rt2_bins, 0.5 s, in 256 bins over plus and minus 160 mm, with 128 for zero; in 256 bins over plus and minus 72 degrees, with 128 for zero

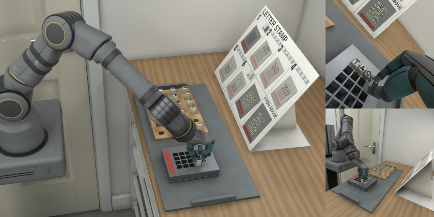R 537 -214 61, -1 0 -100, 100 -3 -1, 3, tips 13 28 104, 13 49 106, 6 37 53. Base. Camera 232 -1017 913, 19 76 -63, 98 -22 3

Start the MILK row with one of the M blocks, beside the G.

0 128 127 130 128 128 128 228 127 119 130 127 138 130 128 128 128 128 128 128
